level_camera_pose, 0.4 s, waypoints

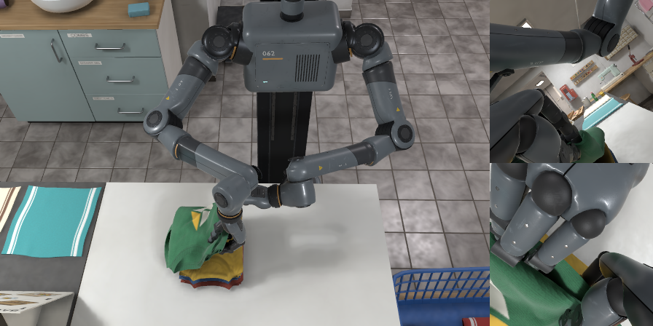R -113 1169 617, -66 74 -11, 75 65 -12, 2, tips 15 32 125, 24 50 125, 6 52 127, -13 49 122. L -83 1150 727, -64 77 1, 77 64 -2, 0, tips 14 -39 123, 24 -51 125, 6 -53 125, -13 -48 121. Base. Camera 1284, -2 80 60, 100 3 0
R472792404434574489575565488002t500500500i500500500m500500500r500500500 L479788432436577501577564498000t500500500i500500500m500500500r500500500 B500500500

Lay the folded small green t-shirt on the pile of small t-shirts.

R476797404427568490569572486000t508545477i498479489m500484491r500499499 L484794431430571502571570499000t509463480i498522488m500513493r500500501
